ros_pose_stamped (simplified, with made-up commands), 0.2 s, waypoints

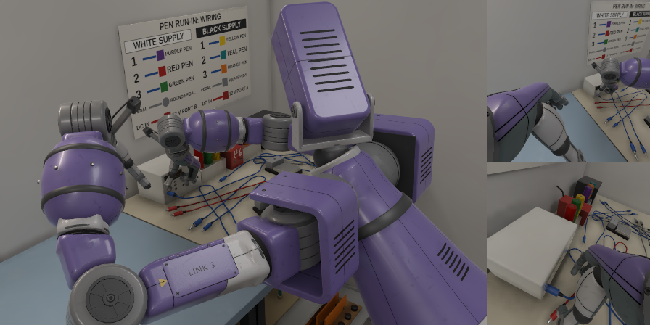R 661 -78 863, 25 21 -95, 4 -98 -21, 39, tips 15 11 116, 15 84 116, 6 44 71, -10 41 64. L 451 232 1077, -8 -49 -87, -99 17 0, 96, tips 15 12 123, 21 -106 124, 4 -106 125, -13 -107 122. Base. Camera -259 741 1456, 58 -71 -40, -79 -62 -5
right_pose: {position: {x: 0.6615, y: -0.0777, z: 0.8633}, orientation: {x: -0.986, y: -0.007, z: -0.125, w: 0.106}}
right_gripper: {position: 0.0387}
right_thumb: {thumb_x: 0.0145, thumb_y: 0.0105, thumb_z: 0.1155}
right_index: {index_x: 0.0148, index_y: 0.0844, index_z: 0.1162}
right_middle: {middle_x: 0.0063, middle_y: 0.0440, middle_z: 0.0714}
right_ring: {ring_x: -0.0098, ring_y: 0.0405, ring_z: 0.0643}
left_pose: {position: {x: 0.4514, y: 0.2320, z: 1.0769}, orientation: {x: 0.621, y: -0.740, z: 0.166, w: 0.197}}
left_gripper: {position: 0.0960}
left_thumb: {thumb_x: 0.0151, thumb_y: 0.0120, thumb_z: 0.1231}
left_index: {index_x: 0.0211, index_y: -0.1057, index_z: 0.1242}
left_middle: {middle_x: 0.0040, middle_y: -0.1062, middle_z: 0.1253}
left_ring: {ring_x: -0.0125, ring_y: -0.1069, ring_z: 0.1215}
base: {forward: 0.0000, left: 0.0000, turn_left: 0.000}

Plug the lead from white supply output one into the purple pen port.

right_pose: {position: {x: 0.6348, y: -0.0989, z: 0.8801}, orientation: {x: -0.982, y: -0.124, z: -0.102, w: 0.104}}
right_gripper: {position: 0.0462}
right_thumb: {thumb_x: 0.0175, thumb_y: 0.0045, thumb_z: 0.1245}
right_index: {index_x: 0.0147, index_y: 0.0876, index_z: 0.1252}
right_middle: {middle_x: 0.0063, middle_y: 0.0440, middle_z: 0.0745}
right_ring: {ring_x: -0.0098, ring_y: 0.0401, ring_z: 0.0661}
left_pose: {position: {x: 0.4514, y: 0.2318, z: 1.0768}, orientation: {x: 0.622, y: -0.740, z: 0.166, w: 0.197}}
